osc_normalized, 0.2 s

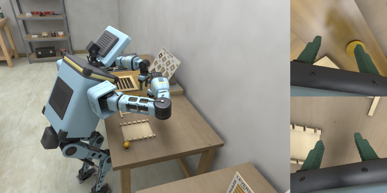R 423 -298 936, -1 0 -100, 100 -1 -1, 62. L 538 -51 913, -1 -1 -100, -97 -26 1, 68. Base. Camera -389 -1077 1712, 57 62 -54, 75 -66 4

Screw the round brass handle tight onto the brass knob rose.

[-0.002, -0.002, -0.004, 0.000, 0.000, 0.000, -0.12, 0.000, 0.000, 0.000, 0.000, 0.000, 0.000, -0.23, -0.224, -0.106, -0.144]
